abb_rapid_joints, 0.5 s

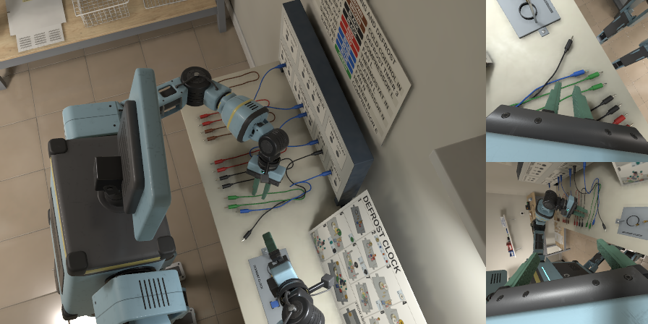R joints -17 109 53 110 -23 65 -165, 407 -232 388, 2 84 -55, 23 -54 -81, 110. L joints 95 27 -83 88 103 -80 -74, 455 47 81, -32 -35 -88, -74 67 0, 23. Torso joints 457. Base. Camera 257 -527 1623, 10 41 -91, 96 -29 -2
T_ROB_R: MoveAbsJ [-16.8,109.2,53.1,110.3,-22.7,65.2,-165.2], vmax, fine, tool0;
T_ROB_R: g_MoveTo 110.0;
T_ROB_L: MoveAbsJ [94.7,26.7,-83.2,88.5,103.2,-80.5,-73.6], vmax, fine, tool0;
T_ROB_L: g_MoveTo 22.7;
Set_torso [457.5];
Set_base [0.0,0.0,0.0];

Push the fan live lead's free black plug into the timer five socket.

T_ROB_R: MoveAbsJ [-16.9,109.2,53.1,110.3,-22.7,65.2,-165.3], vmax, fine, tool0;
T_ROB_L: MoveAbsJ [95.0,19.3,-88.5,87.3,104.0,-94.8,-107.7], vmax, fine, tool0;
Set_base [0.1,0.0,0.0];
